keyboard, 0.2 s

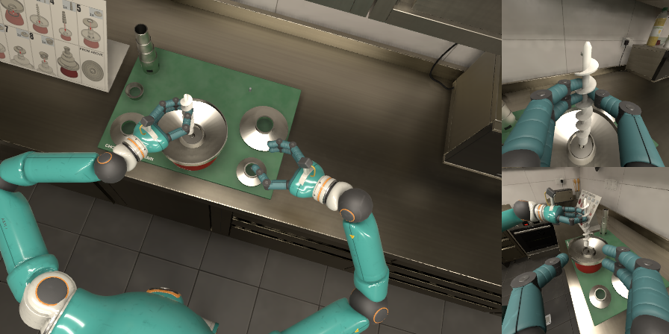R 107 915 339, -76 34 55, 59 0 81, 49, tips 0 -34 146, 12 33 146, -12 33 146. L -91 956 480, 68 12 72, 73 1 -69, 3, tips 0 10 145, 12 -10 146, -12 -10 146. Base. Camera 2090, 7 94 33, 100 -8 0

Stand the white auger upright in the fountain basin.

L> x3 B 2 0 0.0
